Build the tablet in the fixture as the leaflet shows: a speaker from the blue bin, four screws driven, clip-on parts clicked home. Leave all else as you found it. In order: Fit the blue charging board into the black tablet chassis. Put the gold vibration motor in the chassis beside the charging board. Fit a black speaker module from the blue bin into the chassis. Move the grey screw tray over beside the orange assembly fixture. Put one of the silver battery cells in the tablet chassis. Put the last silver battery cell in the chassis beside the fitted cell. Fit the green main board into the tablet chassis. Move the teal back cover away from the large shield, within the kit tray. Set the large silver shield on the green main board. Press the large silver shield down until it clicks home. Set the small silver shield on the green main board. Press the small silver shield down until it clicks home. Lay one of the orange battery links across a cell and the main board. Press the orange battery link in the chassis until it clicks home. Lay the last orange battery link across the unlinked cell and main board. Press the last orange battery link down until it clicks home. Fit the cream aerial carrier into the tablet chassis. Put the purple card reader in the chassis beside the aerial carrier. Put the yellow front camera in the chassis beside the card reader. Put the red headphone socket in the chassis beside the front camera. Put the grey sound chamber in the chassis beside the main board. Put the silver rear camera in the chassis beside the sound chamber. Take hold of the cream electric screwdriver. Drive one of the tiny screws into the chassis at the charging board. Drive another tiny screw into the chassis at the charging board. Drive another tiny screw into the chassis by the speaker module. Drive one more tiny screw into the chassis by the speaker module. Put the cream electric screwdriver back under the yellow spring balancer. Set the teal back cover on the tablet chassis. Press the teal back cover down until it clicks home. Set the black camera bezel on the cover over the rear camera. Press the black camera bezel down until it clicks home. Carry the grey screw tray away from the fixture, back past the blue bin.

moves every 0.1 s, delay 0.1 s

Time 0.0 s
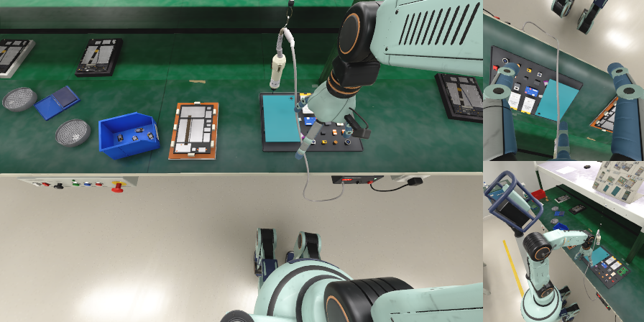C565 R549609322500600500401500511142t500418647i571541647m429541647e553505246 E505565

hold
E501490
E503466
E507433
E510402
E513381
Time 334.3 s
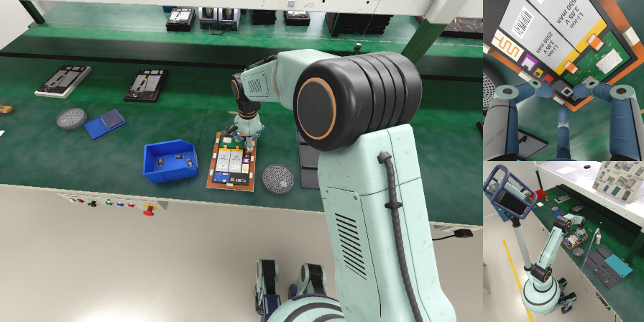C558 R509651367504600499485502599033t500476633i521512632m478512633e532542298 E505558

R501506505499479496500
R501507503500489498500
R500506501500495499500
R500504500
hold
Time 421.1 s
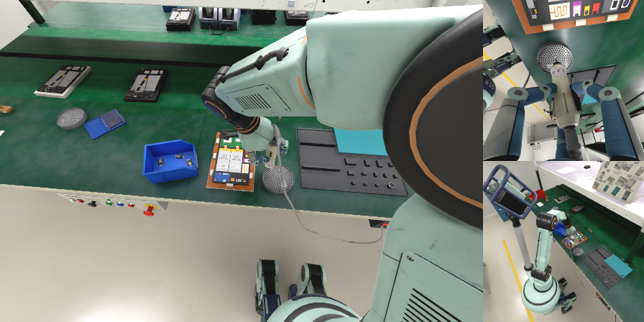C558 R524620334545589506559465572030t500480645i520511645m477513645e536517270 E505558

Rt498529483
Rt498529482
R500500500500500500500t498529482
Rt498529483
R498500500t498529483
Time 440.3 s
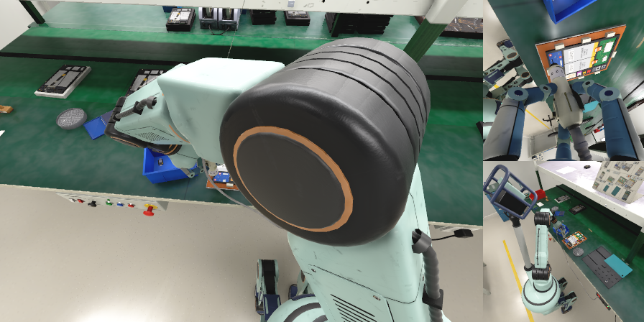C558 R479625330544588520560455567030t500480644i520513645m478514645e513527273 E505558

Rt499527485
Rt499527485
Rt499527485
Rt499527485
Rt499527485
R501499500t499525487i466480474m538474466
R509494499t498519491i472483481m532477474
R520490499t499514495i478487487m526480481
R532491499t499509497i485491492m519483487
R540496498t499507498i488493494m516486491
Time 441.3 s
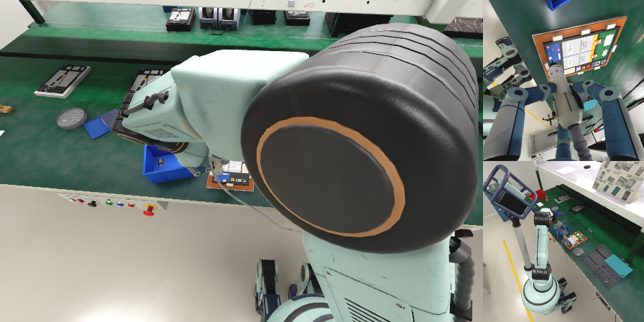C558 R485622329544588520560455567031t500479645i520512645m477513645e517525272 E505558

R544498498499500499500t499506498i490494495m514489492
R545499497t499505498i491495496m512490494
R544499497i492496497m511491495
R544499498t500504499i493496497m510492495
R545500498i494496497m509493495
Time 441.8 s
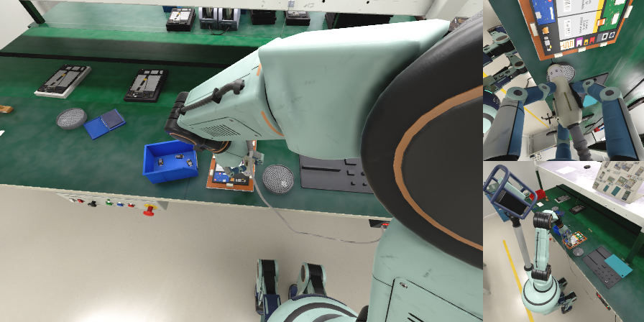C558 R509622327544588519559456567033t500478645i521513645m476513646e531517267 E505558

R545500498499501499500i494497498m509493496
R545499497t500504499i495497498m508493496
R542501498t500503499
R535507498
R522513499m508494497
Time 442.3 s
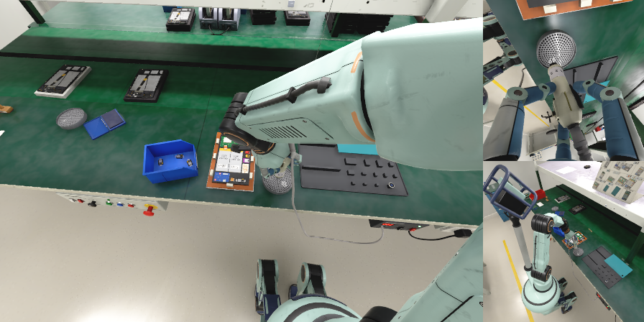C558 R533622326544588518560456567034t500478646i522513645m476514646e542512261 E505558

R511515499
R504512500
R500506499500500500500m508493496
hold
R500500500
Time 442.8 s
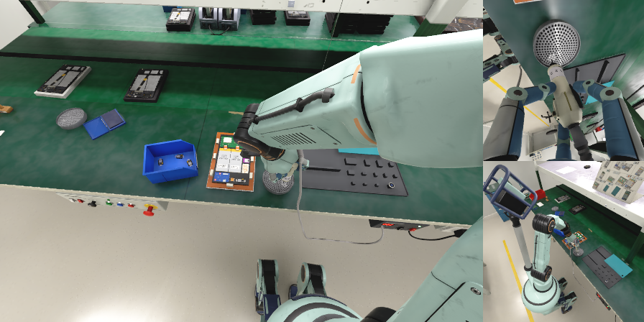C558 R537628325544588517560457568034t500478646i522513645m476514646e543512262 E505558

hold
hold
hold
Rt500502500i497499499m505495498
Rt500501500i498499499m504496498
Ri499500500m503497499
